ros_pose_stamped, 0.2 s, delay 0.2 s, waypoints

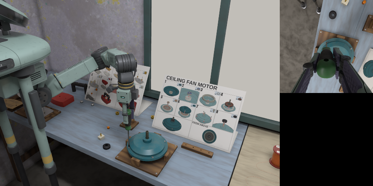R 311 -459 1002, 0 0 -100, 97 23 0, 31. Base. Camera -385 -944 1569, 76 46 -47, 51 -86 -2
pose: {position: {x: 0.3110, y: -0.4595, z: 1.0023}, orientation: {x: -0.619, y: -0.786, z: -0.001, w: 0.001}}
gripper: {position: 0.0307}
base: {forward: 0.0000, left: 0.0000, turn_left: 0.000}

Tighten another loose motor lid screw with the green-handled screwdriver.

pose: {position: {x: 0.3110, y: -0.4594, z: 1.0072}, orientation: {x: -0.340, y: -0.940, z: 0.000, w: 0.001}}
gripper: {position: 0.0219}
base: {forward: -0.0001, left: 0.0004, turn_left: 0.000}
